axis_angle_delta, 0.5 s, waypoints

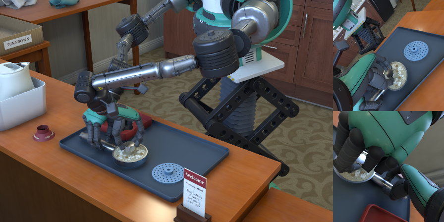R 523 161 25, 2 0 -100, 85 53 2, 19, tips 17 31 123, 25 65 124, 11 65 124, -10 42 56, -22 42 51. L 469 250 62, 0 0 -100, 97 24 1, 25, tips 14 -27 124, 23 -67 125, 6 -67 124, -10 -40 61, -21 -40 56. Base. Camera 725 1193 680, -32 -82 -47, -93 37 -1

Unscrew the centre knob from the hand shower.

right position: 0.1 -0.2 -1.1; rotation: -0.80 0.59 -0.12 0.6; gripper: 0.5; thumb: 0.5 4.4 -2.4; index: -0.4 -2.2 -0.8; middle: -0.6 -2.3 -1.1; ring: 0.0 0.0 0.0; little: 0.0 0.0 0.0
left position: 0.0 0.2 -0.1; rotation: -0.01 -0.01 1.00 63.1; gripper: 1.0; thumb: 0.3 -1.4 -0.4; index: -0.1 0.8 -0.2; middle: -0.1 0.6 -0.2; ring: 0.0 0.0 -0.4; little: 0.0 -0.1 -0.3
base: 0.0 0.0 0.0
